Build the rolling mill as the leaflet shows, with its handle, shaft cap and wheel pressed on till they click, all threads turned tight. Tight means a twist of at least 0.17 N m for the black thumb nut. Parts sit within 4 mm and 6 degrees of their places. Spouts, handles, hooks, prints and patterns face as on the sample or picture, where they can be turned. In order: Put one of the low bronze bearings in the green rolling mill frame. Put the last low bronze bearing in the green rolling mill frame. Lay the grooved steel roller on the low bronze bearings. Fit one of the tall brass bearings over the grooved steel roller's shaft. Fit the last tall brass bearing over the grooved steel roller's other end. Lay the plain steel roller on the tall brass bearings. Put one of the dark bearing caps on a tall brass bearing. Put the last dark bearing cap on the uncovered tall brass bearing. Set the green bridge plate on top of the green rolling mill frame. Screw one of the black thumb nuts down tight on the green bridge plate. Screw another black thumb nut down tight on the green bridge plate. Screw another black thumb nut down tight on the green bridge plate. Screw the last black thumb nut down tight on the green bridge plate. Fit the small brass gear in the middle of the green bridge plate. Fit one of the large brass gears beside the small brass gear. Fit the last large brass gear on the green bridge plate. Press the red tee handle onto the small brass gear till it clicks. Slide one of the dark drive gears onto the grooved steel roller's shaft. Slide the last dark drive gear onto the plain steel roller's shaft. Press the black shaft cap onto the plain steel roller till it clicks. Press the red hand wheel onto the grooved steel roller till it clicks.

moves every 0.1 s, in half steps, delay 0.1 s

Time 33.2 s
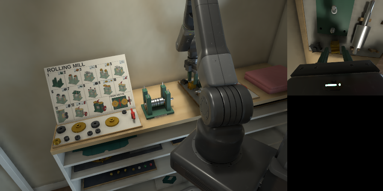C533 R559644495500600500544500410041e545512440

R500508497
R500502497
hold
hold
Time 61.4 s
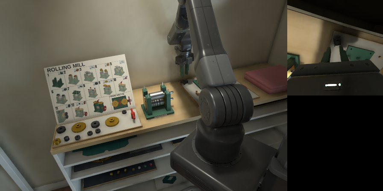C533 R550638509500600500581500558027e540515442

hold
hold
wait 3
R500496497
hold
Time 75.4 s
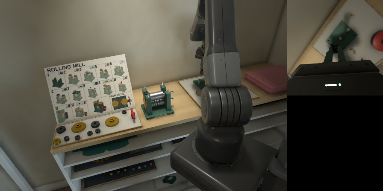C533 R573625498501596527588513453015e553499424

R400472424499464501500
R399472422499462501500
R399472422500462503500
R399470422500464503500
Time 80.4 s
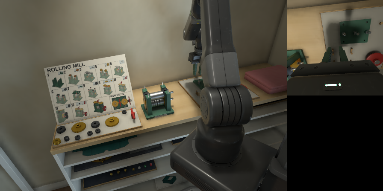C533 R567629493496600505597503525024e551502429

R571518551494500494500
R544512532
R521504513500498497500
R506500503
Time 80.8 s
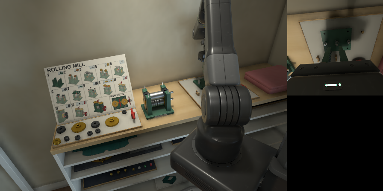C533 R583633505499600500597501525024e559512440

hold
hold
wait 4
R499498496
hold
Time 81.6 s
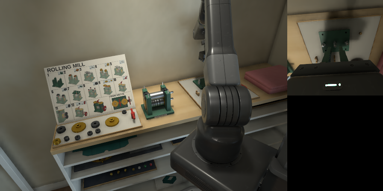C533 R584634505500600500597500526024e559513440

hold
hold
R499508499
R499522499
R500542497
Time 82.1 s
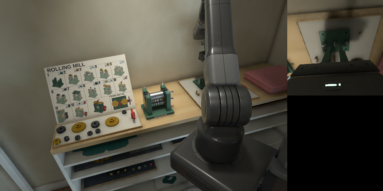C533 R583634505500600500597500526024e559513440

R500556497
R500558497
R499550496
R499532496
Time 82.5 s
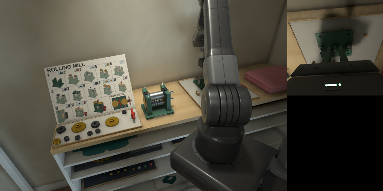C533 R583645505500600500597500526024e560519445

R500518497
hold
hold
R499498499500502500476
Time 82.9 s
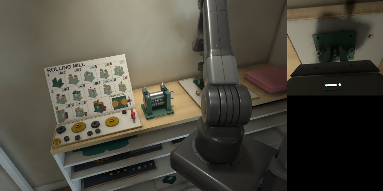C533 R583650505500600500597500526024e560522448

hold
R500498497500500500500
R500498497
hold
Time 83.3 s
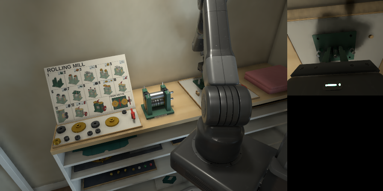C533 R583650505500600500597500525024e560522448

hold
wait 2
R497488497
R494474494
R478452482
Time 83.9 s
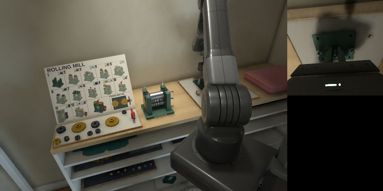C533 R583650505500600500597500525014e560522448

R457434469
R432422454
R418424443
R410430437
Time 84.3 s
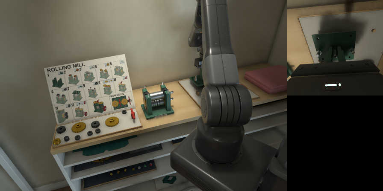C533 R574639499500600500597500525014e554512439

R410434437
R410432437
R408432435
R408434435
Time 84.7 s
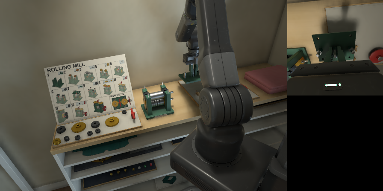C533 R557628487500600500597500525014e544499424

R407436437500502500500
R405446435
R403458432
R399476431
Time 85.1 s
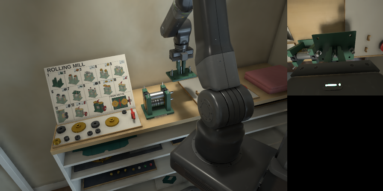C533 R535614472500600500597500524014e536489407

R397490429
R399498431
R407500437
R429498451
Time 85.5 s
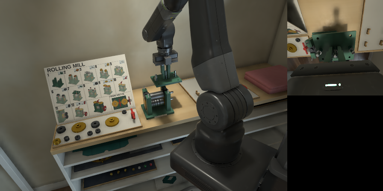C533 R513613457500600500597500524014e529486396

R456496468
R479496484
hold
hold
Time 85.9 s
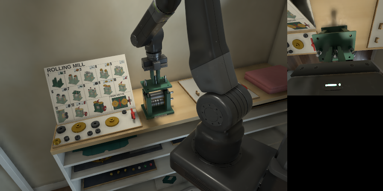C533 R502614450500600500597500524014e526486392

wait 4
R501492499
hold
hold
R501498499
R501504499
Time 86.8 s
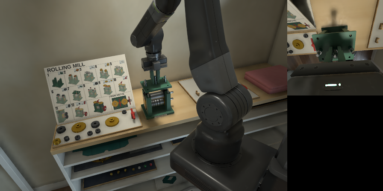C533 R502614450500600500597500524014e526486393

R503514497
R502520496
R502520496
R501520499
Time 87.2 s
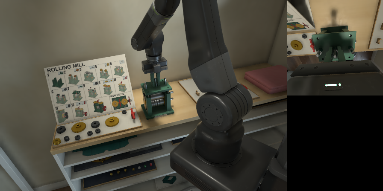C533 R503617450500600500597500524015e524487395

R501510499
R501502499
hold
hold
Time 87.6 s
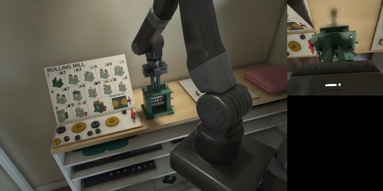C533 R503622450500600500597500524014e522489398

R500500497501502501513
hold
hold
hold
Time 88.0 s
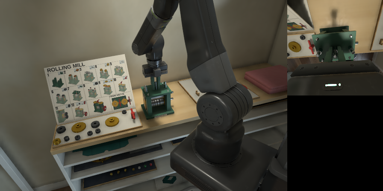C533 R503622450500600501597500524022e522489398

R501498499
R501484499
R501464499
R497438497500498500500
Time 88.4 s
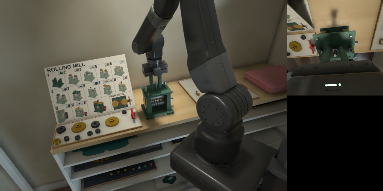C533 R503620450500600501597500524027e522488397

R486422497500496500500
R458432493499490499500
R431456491499484499509
R407490489500478500500
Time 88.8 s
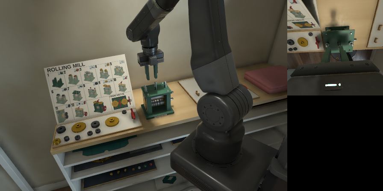C533 R496606449500600500596500529027e527484389

R397520490500476500500
R404552489499476501500
R420574491499478501500
R435592493501480501500
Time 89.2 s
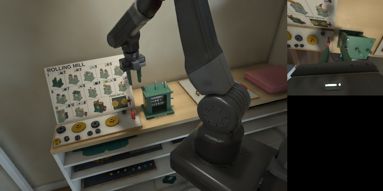C533 R476612447500600500589500545036e516488392

R442602494501480501500
R449604493500482500500
R452596493499484501500
R465572495500488503500
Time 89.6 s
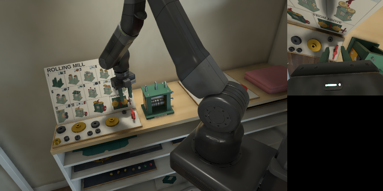C533 R463634446501600500582499557036e498500400

R477544497501492501500
R490518498
R499504499
hold
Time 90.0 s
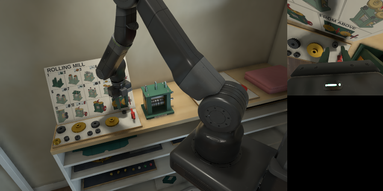C533 R459643445500600500579500561036e489507404

hold
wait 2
R501510499
R501524499
R500538500
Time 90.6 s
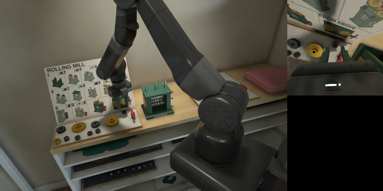C533 R459643445500600500579500561036e489508404

R500542500
R501532499
R501518499
hold
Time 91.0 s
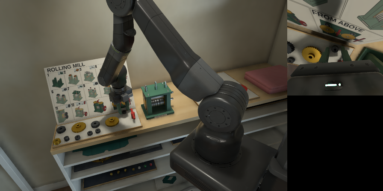C533 R459652446500600500579500561036e485513407

hold
R501498499500500500463
hold
hold
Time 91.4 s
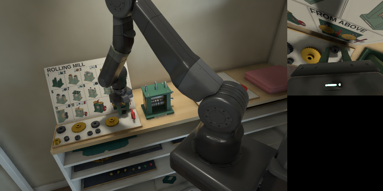C533 R459653445500600500579500561036e484514407

R500500500
hold
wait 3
R503488500500498500500
R506474500500492500500
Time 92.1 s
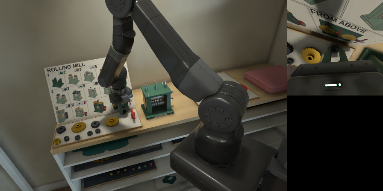C533 R459653445500600500579500561023e484514407

R514456503500480500500
R524442505500464500500
R532434508500450500500
R538432511500440500500
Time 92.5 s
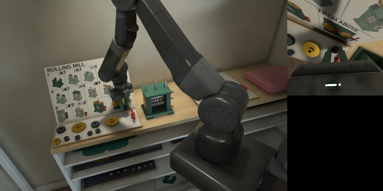C533 R461644446500600500569500572023e490508405

R539432512500434500500
R541432511500432500500
R541434511500432500500
R541434511500434500500
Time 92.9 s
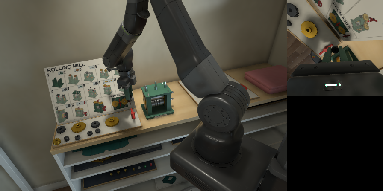C533 R469630449500600500528500596023e501498401

R541432514500434500500
R542434512501432499500
R542442512501432499500
R544452511500434500500
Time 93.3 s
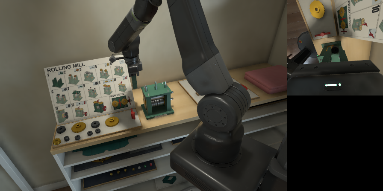C533 R477617451499600500485500599023e513491396

R546468514500434500500
R552482514500432500500
R553492516500432500500
R553494516501432499500
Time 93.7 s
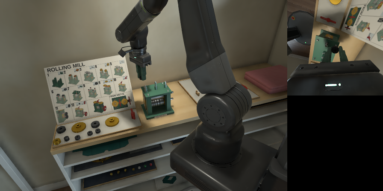C533 R488608455499600500435500576023e520488394

R553498516501434499500
R553504516500434500500
R553514516500432500500
R552524514501432501500
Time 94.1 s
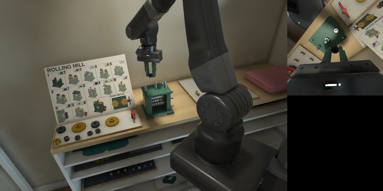C533 R499608458500600500406500535023e525487395

R548530513501436501500
R545530512501440499500
R534522509501454499500
R521514505500470500500
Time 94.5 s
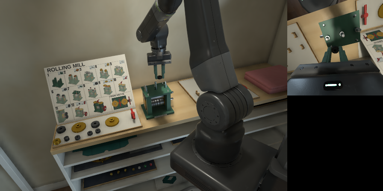C533 R510614462499600500401499488023e527488400

R510506502500486500500
hold
hold
hold
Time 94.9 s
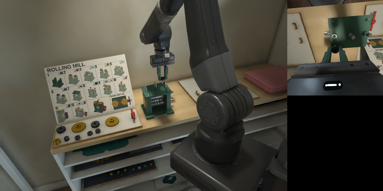C533 R512616463500600500403500474023e527489402

R500504497
R500512497
R500518497
R500518497
R501516499
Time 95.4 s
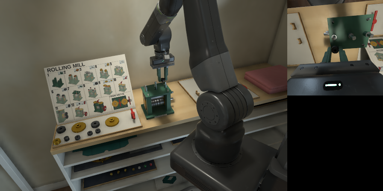C533 R512619463500600500403500475023e526490404

R501512499500508500500
R500508500500546500500
R501502501501586499500
R503502500500608500500
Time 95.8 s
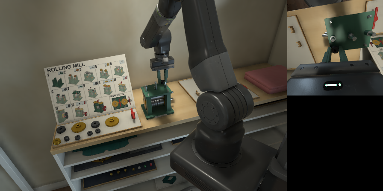C533 R512621462499600499401499488023e525491406

R503502500500614500500
R503502500501614499500
R503502500500614500500
R501502499500614500500
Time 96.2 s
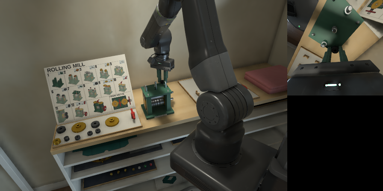C533 R512621462499600500423499564023e525491405

R501502499500614500500
R501502499500612500500
R503502500499612499500
R503502500499614499500
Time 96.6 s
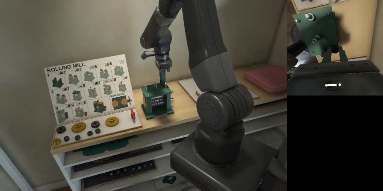C533 R512621462499600501496499600023e525491405

R501502499500614500500
R501502499500614500500
R501502499500614500500
R501502499500614500500
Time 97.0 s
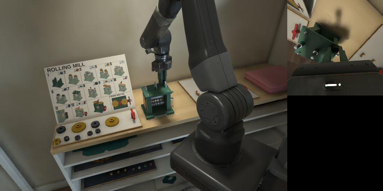C533 R512621462500600501571500570023e525491405

R500502500499614501500
R500502500500614500500
R500500500500614500500
R500500500500614500500
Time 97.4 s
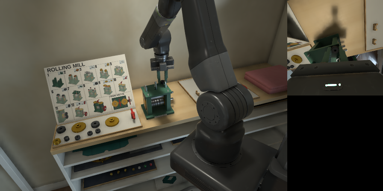C533 R512621462500600500600500494023e525491405

R500500500500612500500
R500500500500612500500
R501500501500612500500
R501500501500612500500
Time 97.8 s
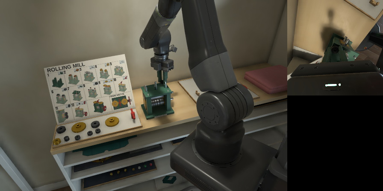C533 R512621462500600500563500422023e525491405

R501500501500614500500
R500500500500614500500
R501500501500604500500
R501500501500566500500
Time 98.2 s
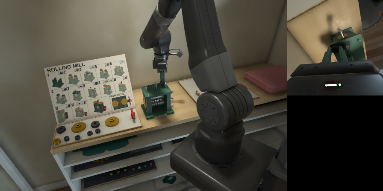C533 R512621462500600500484500401023e525491406

hold
hold
hold
R501500501501500501510
R501500501501500501508
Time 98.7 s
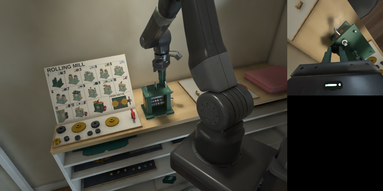C533 R512621462500600500456500410023e525491406

hold
R500500500500498500500
hold
hold
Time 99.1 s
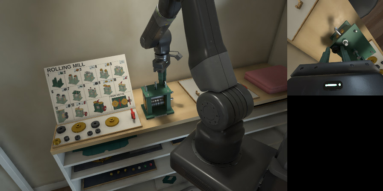C533 R512622463500600500456500410031e525491406

R501500499500474500500
R501500499501428499500
R501500499501396499500
R500500497500386500500
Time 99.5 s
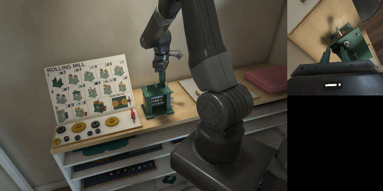C533 R512622463500600500479500402031e525491406

R500500497500386500500
R500498497500386500500
R501498499500384500500
R501498499500384500500
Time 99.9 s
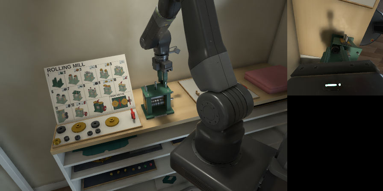C533 R512622463500600500559500419031e525491406

R501500499500386500500
R500500497500386500500
R500498497500384500500
R500498497500384500500
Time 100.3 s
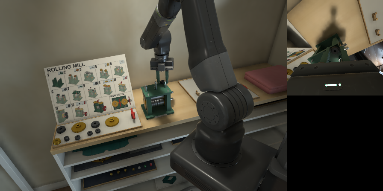C533 R512622463500600500600500492031e525491406

R501498499500384500500
R500500500500386500500
R500500500500386500500
R500498497500384500500
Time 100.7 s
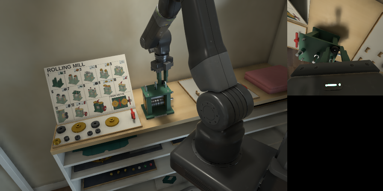C533 R512622463500600500571500570031e525491406

R500498497500384500500
R500498497500384500500
R501500499501386501500
R501500499501386501500
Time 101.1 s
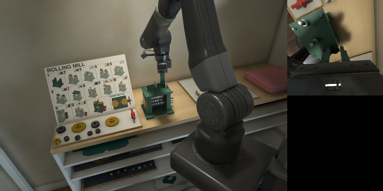C533 R512622463500600500493500600031e525491406

R501498499501384499500
R500498497501384499500
R500498497500410500469
R501498499500456500500
